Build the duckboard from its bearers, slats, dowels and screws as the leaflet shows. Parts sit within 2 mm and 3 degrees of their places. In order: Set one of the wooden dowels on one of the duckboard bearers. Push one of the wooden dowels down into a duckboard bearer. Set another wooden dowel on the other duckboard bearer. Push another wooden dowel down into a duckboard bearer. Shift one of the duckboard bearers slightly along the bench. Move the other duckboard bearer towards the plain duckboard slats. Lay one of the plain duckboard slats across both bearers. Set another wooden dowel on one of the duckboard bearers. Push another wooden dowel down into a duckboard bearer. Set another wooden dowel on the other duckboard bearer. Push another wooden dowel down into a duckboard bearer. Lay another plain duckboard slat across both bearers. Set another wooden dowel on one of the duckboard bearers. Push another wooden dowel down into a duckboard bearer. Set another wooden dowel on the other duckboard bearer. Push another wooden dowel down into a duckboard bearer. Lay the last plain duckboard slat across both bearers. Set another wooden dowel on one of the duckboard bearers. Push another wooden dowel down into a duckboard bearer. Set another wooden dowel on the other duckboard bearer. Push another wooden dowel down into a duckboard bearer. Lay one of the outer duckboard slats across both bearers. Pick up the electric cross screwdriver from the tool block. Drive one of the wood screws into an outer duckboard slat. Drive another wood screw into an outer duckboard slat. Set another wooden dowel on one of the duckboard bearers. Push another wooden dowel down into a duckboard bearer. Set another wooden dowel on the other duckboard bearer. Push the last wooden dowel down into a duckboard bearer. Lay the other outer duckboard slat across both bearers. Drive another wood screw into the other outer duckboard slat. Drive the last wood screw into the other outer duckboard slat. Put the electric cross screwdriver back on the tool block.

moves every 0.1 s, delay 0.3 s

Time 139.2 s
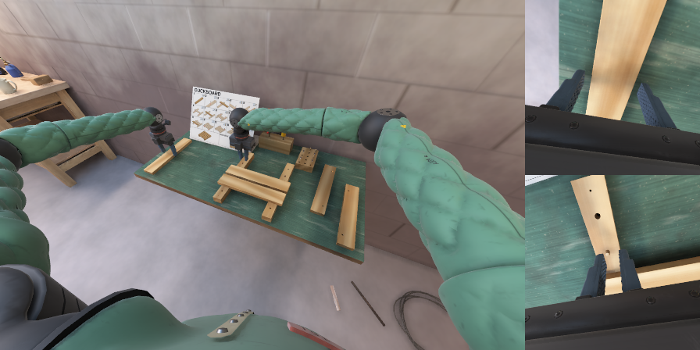C545 R484642420500600500592500461019e589562354 L371657444500600500593500463074e338565326 E511545

R555497505 L500499499500500500460
R554497504 L500498498500500500460
R554497504500500500500e528499490 L500498498500500500460
R554496504 L501498499500500500490
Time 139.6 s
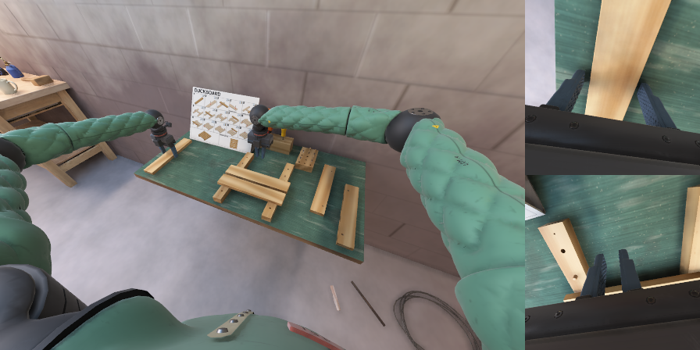C545 R507641422500600500592500461019e606560349 L370658444500600500593500463058e337565326 E511545

R555496505 L500498499500500500490
R554497505 L501498499500500500490
R556496505
R554496504
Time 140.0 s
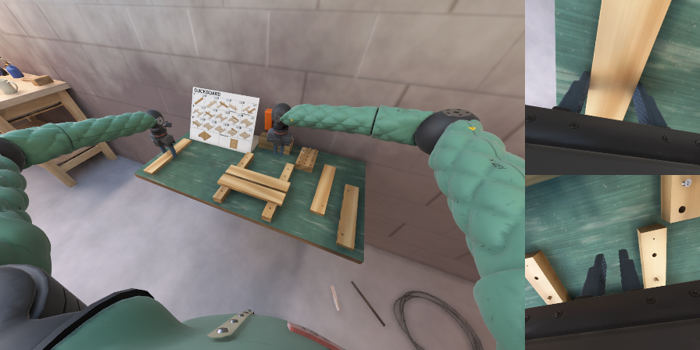C545 R530640425500600500592500461019e621558343 L370658444500600499593500463057e337565326 E511545

R555496505
R554497505
R550497504
R543498503
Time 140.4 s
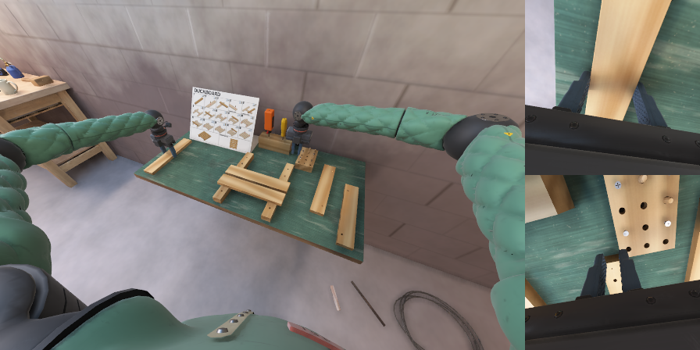C545 R552639427500600500592500461019e635558335 L370658444500600499593500463057e337565326 E511545

R529503502
R514507500e496505503
R504505499 L500498499e508500510
Le508500509
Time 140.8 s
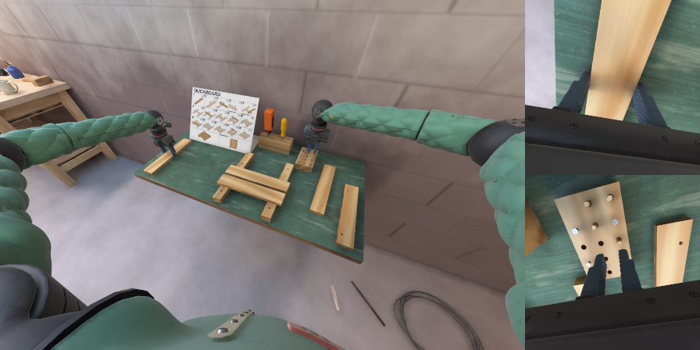C545 R566640429500600500592500461019e643558330 L370658444500600499593500463057e337565326 E511545

R501499499
hold
hold
hold
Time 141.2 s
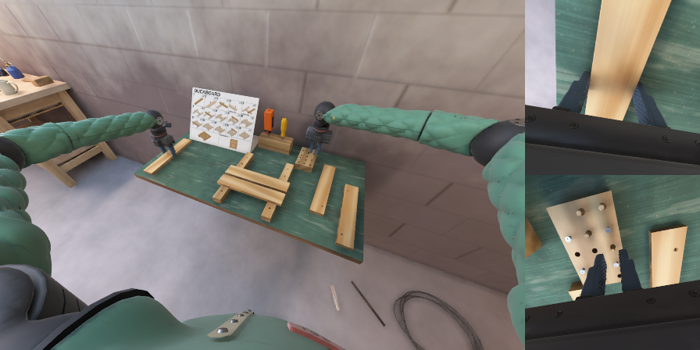C545 R567642429500600500592500461019e643558330 L370658444500600500593500463057e337565326 E511545

L501494498
L501489497
L500482498501500500500
L501476499
L504466498
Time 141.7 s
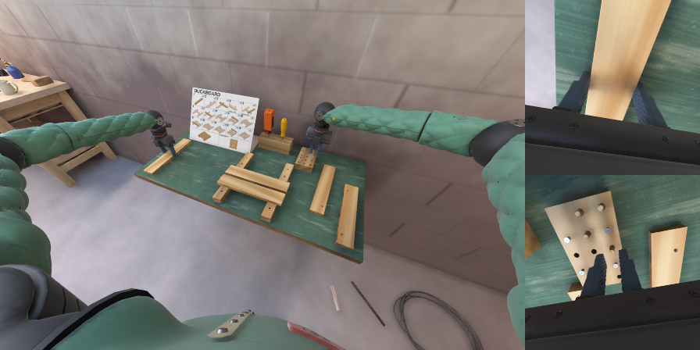C545 R568642429500600500592500461019e643558330 L370657444500600499593500463057e337564326 E511545

L510460496500498500500
L527466492500491500500e505491508
L544477487500485500500
L553486485499482500500
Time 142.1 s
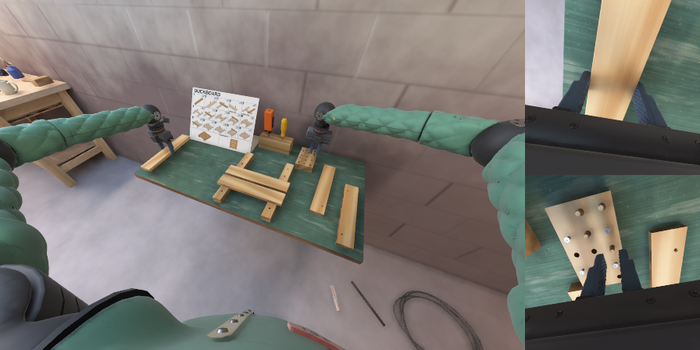C545 R568642429500600500592500461019e643558330 L372645443500600500593500464057e334561323 E511545

L556490484499481500500
L557493484500481500500
L556495483500481499500e514502517
L557495482500481499500e516501519
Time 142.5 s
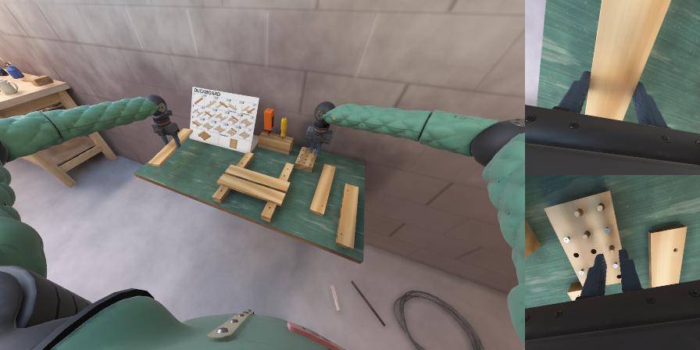C545 R568641429500600500592500461019e643557330 L389638439500600500599500484057e336559326 E511545

L558495483500481500500e519503522
L558496483500481500500e522504525
L557497484500481500500
L556495484500481499500
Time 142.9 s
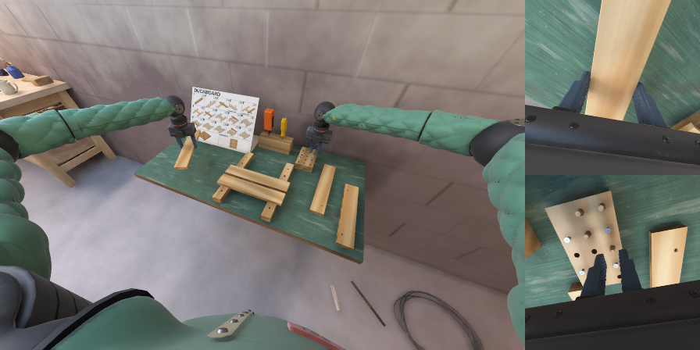C545 R567641429500600500592500461019e643557330 L416637431500600500599500516057e340559331 E511545

L557496483500481499500
L556496483500481500500e529504527
L558496483500481500500e531504528
L557495483500481500500e533506528
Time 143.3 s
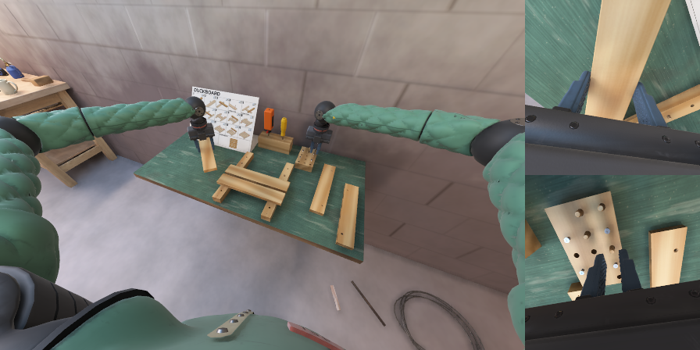C545 R567641429500600500592500461019e642557330 L436635426500600500592500540057e347560339 E511545

L556497483500481500500e535508528
L556495484500481499500e537505528
L557496483500481499500e538506527
L557496483500481499500e539507526
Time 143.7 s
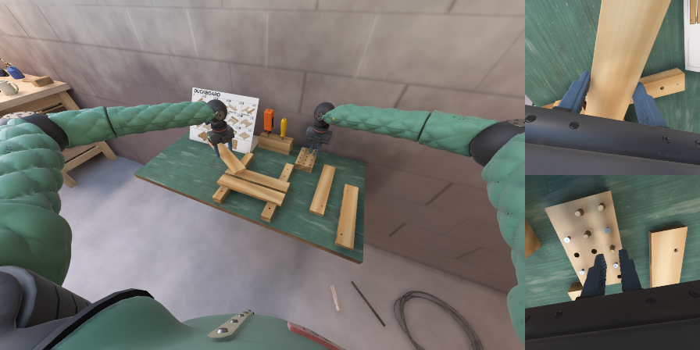C545 R567642429500600500592500461019e642557330 L460635419499600500577500564057e358561349 E511545

L556496483500482500500e543509526
L553496484500483500500e542508524
L546497486500485500500e538508520
L531502490500490500500e529509514
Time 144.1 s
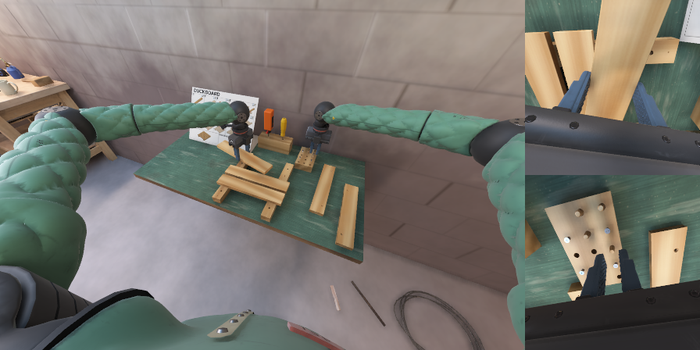C545 R567641429500600500592500461019e642557330 L486634412500600500554500584057e372563358 E511545

L516506494500494499500e518508508
L505505497
hold
hold
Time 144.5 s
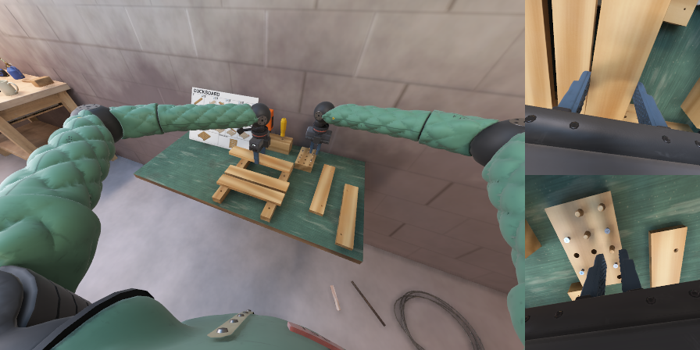C545 R567641429500600500592500461019e641557330 L499635408500600500540500592057e382565364 E511545

hold
L500504500
L500511500501500501500
L500518500
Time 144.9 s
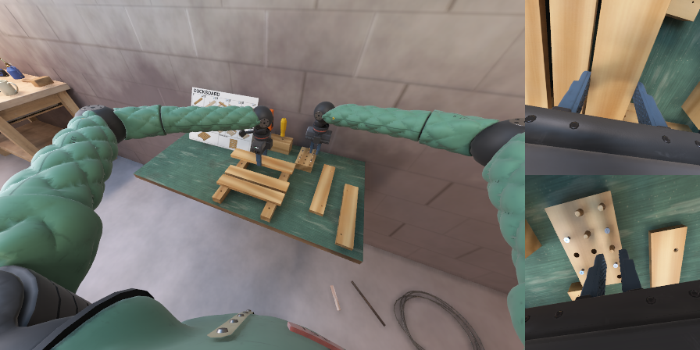C545 R567641429500600500592500461019e642557330 L500636408501600500539500592057e382565364 E511545

L500520500
L499518499
L499515498
L500510499
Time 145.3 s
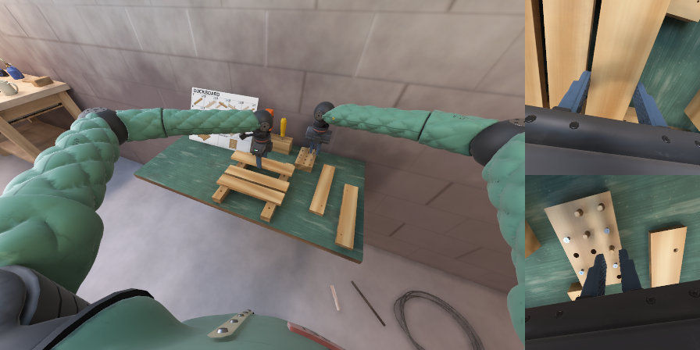C545 R567641429500600500592500461019e642557330 L500644408500600500539500592057e383568364 E511545

L501507499
hold
hold
L500500499
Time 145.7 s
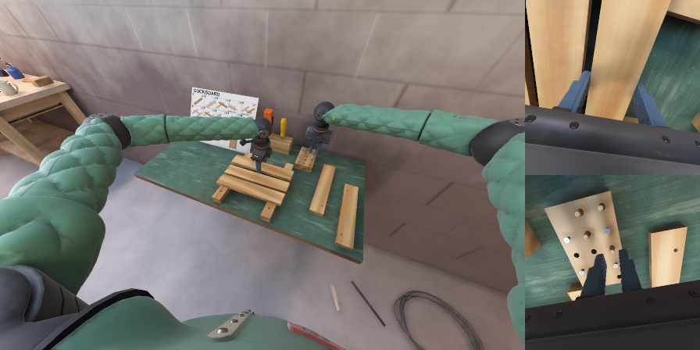C545 R567641429500600500592500461019e642557330 L500649408500600500539500592057e383571363 E511545

hold
L500501499
L500504499
L499508498
L499512498e506506502
L498516497
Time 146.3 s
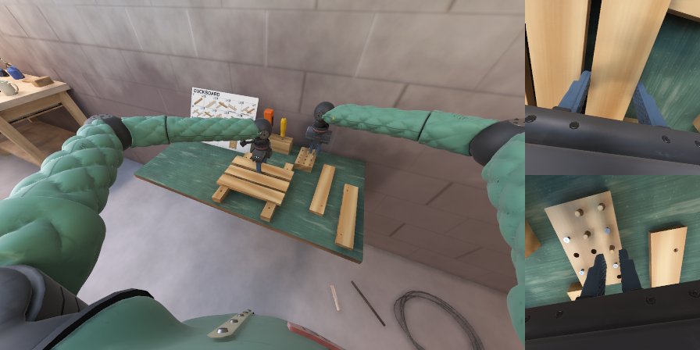C545 R567641429500600500592500461019e642557330 L500649408500600500539500592057e383572364 E511545

L498518497
L498520497500500501500
L498520497
R500499500
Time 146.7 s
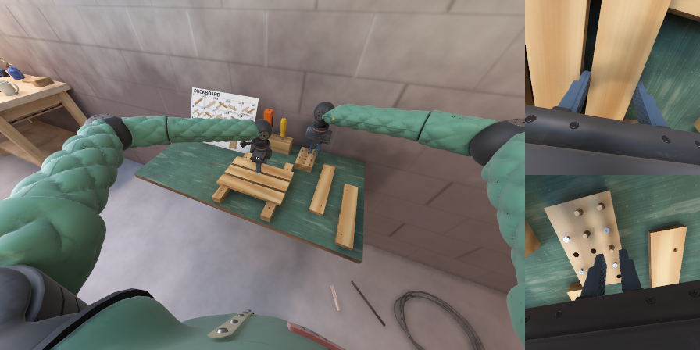C545 R567641430500600500592500461019e641558331 L500651409501600501539499592058e383572364 E511545

hold
hold
L499509497
R500499500 L500503498499500500510
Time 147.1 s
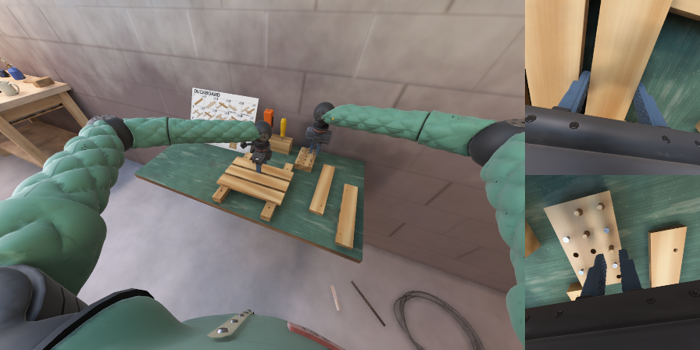C545 R567641430500600500592500461019e641558331 L500652409500600501539499592057e384572365 E511545

R499505500 L500502498499500500504
R499510499
R499515498
R500514498 L500497499
R500509498 L500494499
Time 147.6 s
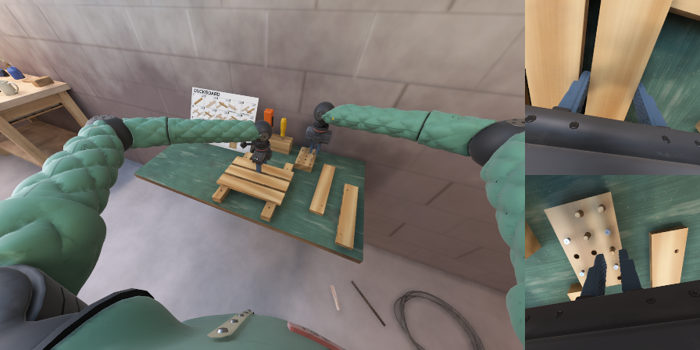C545 R567644430500600500592500461019e641559330 L500652408500600500539500592062e384572363 E511545

R500502499501500501481 L500490498
L501485498
R500499499500500500500 L501479498500500500512e506492504
L501473496500502500500
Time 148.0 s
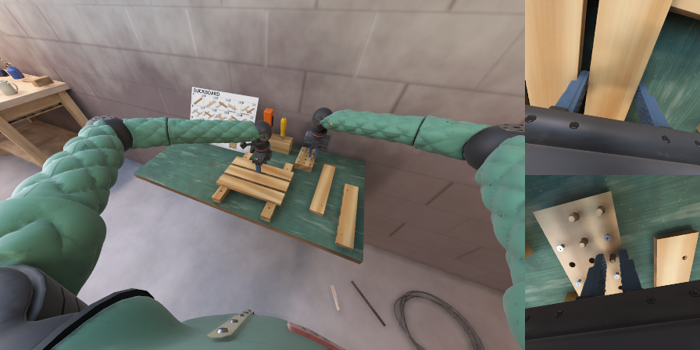C545 R566648429500600500592500461019e641561330 L500651408500600500539500592061e383572363 E511545

L501470493500506500500
L501471489500511501500
R500498499 L501472485500516501500
R500493498 L502474483500518500500
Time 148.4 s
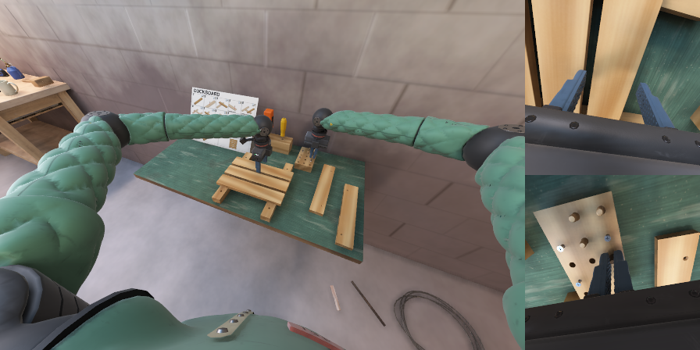C545 R566648429500600500592500461006e641561330 L500643407500600500541500591073e382567364 E511545

R500486498 L502473481500519500500e499487501
R500478499 L502473481500519500500
R499474498 L502474481500519500500
R491474493 L502475481499519500500
